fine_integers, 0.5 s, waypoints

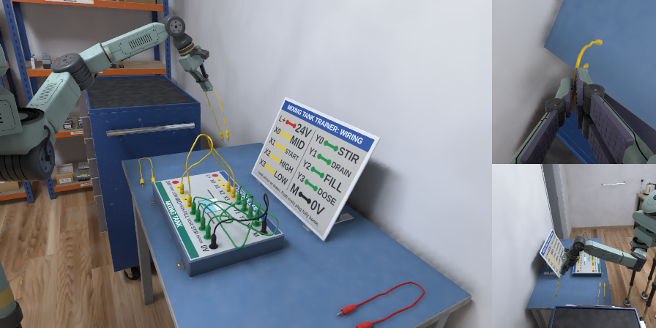R 890 111 303, 49 -17 -86, -87 -21 -46, 3. Base. Camera 99 -843 560, 67 61 -43, 70 -72 6
88956,11124,30253,-21759,18414,-7373,327,0,0,0

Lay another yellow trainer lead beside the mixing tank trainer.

88898,11144,30308,-21759,18415,-7389,2,-11740,3303,-16
